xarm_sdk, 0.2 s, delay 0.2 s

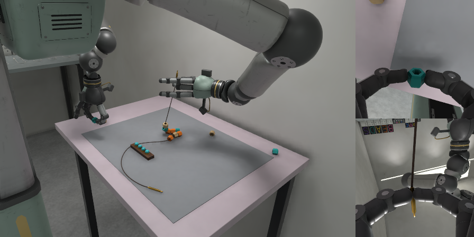R 438 -5 214, -33 95 0, -95 -33 1, 0, tips 0 -12 129, 23 83 143, 0 5 131, -23 85 142. L 208 189 52, -3 6 -100, 21 -97 -7, 17, tips 0 20 128, 23 -89 140, 0 -15 130, -23 -86 141. Base. Camera -137 -668 487, 60 67 -43, 75 -66 2
right.set_servo_cartesian([438.1, -5.4, 213.8, 111.1, 89.4, -139.8])
right.set_gripper_position(0)
right.move_thumb(0.0, -11.9, 129.2)
right.move_index(23.0, 82.8, 143.3)
right.move_middle(0.0, 5.4, 130.5)
right.move_ring(-23.0, 85.3, 142.4)
left.set_servo_cartesian([208.3, 188.9, 51.6, -176.1, 1.1, 12.4])
left.set_gripper_position(115)
left.move_thumb(0.0, 19.9, 128.2)
left.move_index(23.0, -89.1, 139.7)
left.move_middle(0.0, -14.8, 130.0)
left.move_ring(-23.0, -86.1, 140.6)
base.move(0.0, 0.0, 0.0)

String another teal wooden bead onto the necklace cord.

right.set_servo_cartesian([438.2, -5.3, 213.6, 105.7, 89.4, -145.2])
right.set_gripper_position(2)
right.move_thumb(0.0, -6.6, 125.9)
right.move_index(23.0, 82.4, 143.5)
right.move_middle(0.0, -2.1, 125.7)
right.move_ring(-23.0, 88.9, 139.9)
left.set_servo_cartesian([270.0, 152.7, 114.7, -191.8, 14.9, 24.6])
left.set_gripper_position(14)
left.move_thumb(0.0, 15.3, 126.5)
left.move_index(23.0, -82.5, 143.1)
left.move_middle(0.0, -7.4, 126.6)
left.move_ring(-23.0, -78.3, 144.7)
base.move(0.1, -0.1, 0.0)
